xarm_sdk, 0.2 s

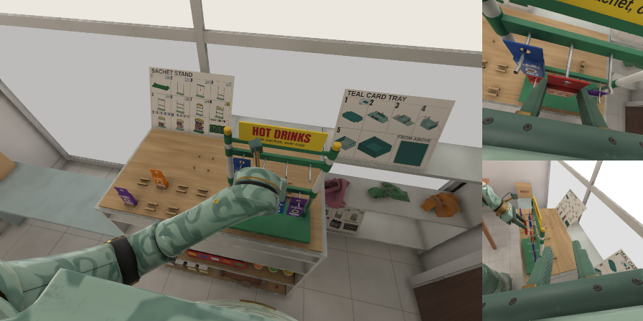R 460 -384 585, 38 84 -40, 90 -22 39, 31. L 418 31 301, 64 0 -77, 0 -100 0, 47. Base. Head 12 50. Camera 89 15 774, 63 13 -77, 21 -98 0
right.set_servo_cartesian([459.8, -383.7, 584.5, 135.8, -56.4, 115.1])
right.set_gripper_position(243)
left.set_servo_cartesian([418.2, 30.5, 300.8, 179.7, -40.0, 0.4])
left.set_gripper_position(365)
base.move(0.0, 0.0, 0.0)
head.move(12.0, 49.9)

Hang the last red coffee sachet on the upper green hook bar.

right.set_servo_cartesian([459.7, -383.4, 584.6, 135.8, -56.4, 115.1])
left.set_servo_cartesian([435.9, 30.9, 297.4, 179.5, -40.1, 0.4])
left.set_gripper_position(324)
base.move(-0.1, 0.0, 0.0)
